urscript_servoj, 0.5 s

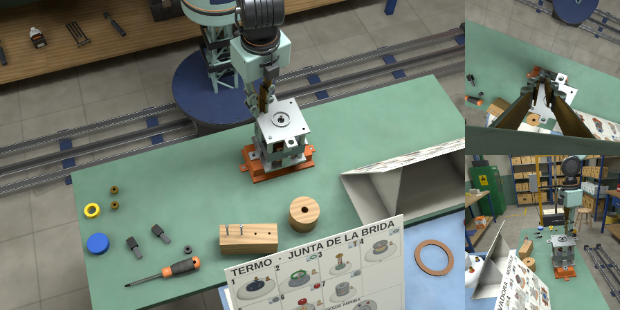R joints 7 38 108 0 34 -20, 760 -94 221, 0 0 -100, -21 98 0, 15. Torso joints 235. Base. Camera 1534 -377 1286, -52 14 -85, 30 95 -3
servoj([0.1294, 0.6674, 1.8840, 0.0066, 0.5906, -0.3459])
rq_move(233)
set_torso([0.235])
set_base([0.000, 0.000, 0.0000])

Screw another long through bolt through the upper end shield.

servoj([0.1297, 0.6647, 1.8894, 0.0073, 0.5829, -1.1884])
set_base([0.000, 0.000, -0.0001])
